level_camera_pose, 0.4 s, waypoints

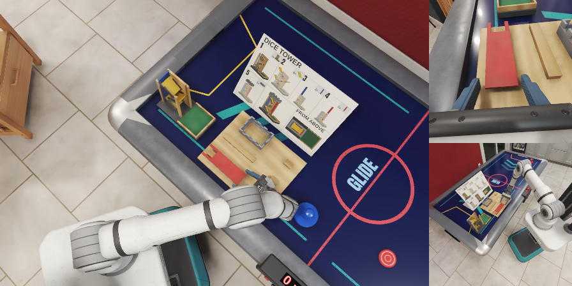R 108 1312 276, -60 57 55, 68 0 74, 68. Base. Camera 2103, 0 95 31, 100 0 0
R527828319440557555568500574068 B500500500

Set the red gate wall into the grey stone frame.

R527830319440558555568500574068
